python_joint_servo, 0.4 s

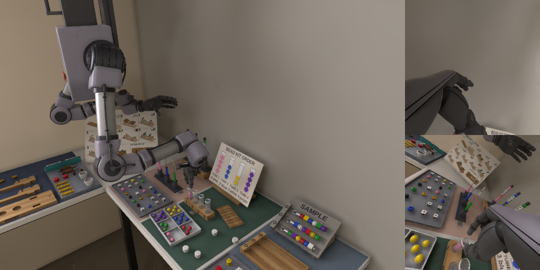R joints -16 19 114 53 -86 -73, 301 -245 864, 0 0 -100, 15 99 0, 11, tips 15 29 124, 22 64 126, 5 44 68, -11 40 61, -27 39 54. L joints -37 6 140 77 -29 -4, 344 108 1104, 40 -89 -22, -88 -30 -37, 96, tips 15 12 123, 26 -105 124, 5 -106 125, -16 -106 121, -40 -102 103. Torso joints 585. Base. Camera -98 -1221 1560, 39 82 -41, 90 -44 -3
right.servo_j([-0.279, 0.323, 1.992, 0.932, -1.499, -1.274])
right.gripper.move(0.011)
right.move_thumb(0.015, 0.029, 0.124)
right.move_index(0.022, 0.064, 0.126)
right.move_middle(0.005, 0.044, 0.068)
right.move_ring(-0.011, 0.040, 0.061)
right.move_little(-0.027, 0.039, 0.054)
left.servo_j([-0.651, 0.104, 2.439, 1.349, -0.500, -0.070])
left.gripper.move(0.096)
left.move_thumb(0.015, 0.012, 0.123)
left.move_index(0.026, -0.105, 0.124)
left.move_middle(0.005, -0.106, 0.125)
left.move_ring(-0.016, -0.106, 0.121)
left.move_little(-0.040, -0.102, 0.103)
torso.move(0.585)
base.move(0.000, 0.000, 0.000)

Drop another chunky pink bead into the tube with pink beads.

right.servo_j([-0.386, 0.544, 1.997, 1.199, -1.475, -1.448])
right.gripper.move(0.009)
right.move_index(0.022, 0.064, 0.125)
right.move_middle(0.005, 0.043, 0.074)
right.move_ring(-0.011, 0.040, 0.065)
right.move_little(-0.027, 0.038, 0.060)
left.servo_j([-0.651, 0.105, 2.440, 1.349, -0.499, -0.069])
